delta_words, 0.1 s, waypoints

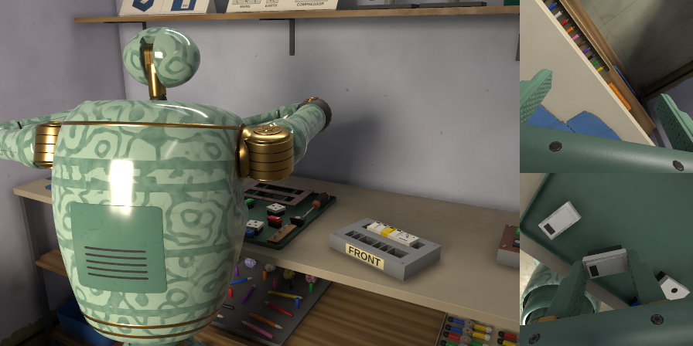R -130 518 1290, 1 100 0, 92 -1 40, 43. L -510 470 1366, 0 100 -1, -98 0 -20, 110. Base. Camera 595, -1 31 95, 100 2 0

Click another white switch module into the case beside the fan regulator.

R right 20 up 20 cw 6 close 9 L away 1 tipaway 0 B500500500
